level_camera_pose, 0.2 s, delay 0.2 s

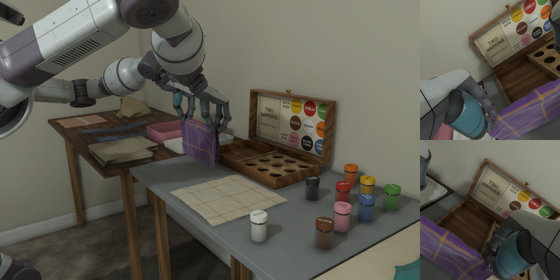R 6 322 1249, 1 100 1, 83 -1 56, 0, tips 21 52 151, 31 65 153, 6 66 152. L -112 320 1425, 2 100 1, -83 2 -56, 0, tips 22 -53 152, 32 -67 155, 6 -63 152. Base. Camera 497, -1 28 96, 100 4 0
R502581562501600501583499556000t500500500i500500500m500500500 L472580606502600501417502444000t500500500i500500500m500500500 B500500500

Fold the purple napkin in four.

R503582563502600502583497556000t504524489i498484493m501495498 L473581607504600502417504444000t503476489i498519491m501504497
